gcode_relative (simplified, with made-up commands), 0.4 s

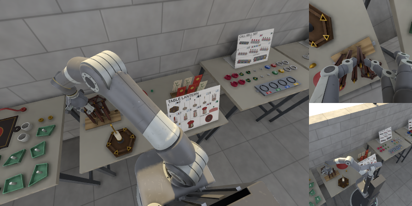R 582 425 964, 3 6 -100, 51 86 7, 16, tips 0 -21 175, 30 102 173, 0 18 177, -30 108 170. Base. Camera 9 133 1680, 55 -19 -81, -33 -95 0

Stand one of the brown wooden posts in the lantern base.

G91 G1 X-31.3 Y-13.0 Z51.8 A0.0 B0.0 C0.0 S1.2
M100 (index) 0.0 -3.4 0.6
M100 (ring) 0.0 -6.0 3.2
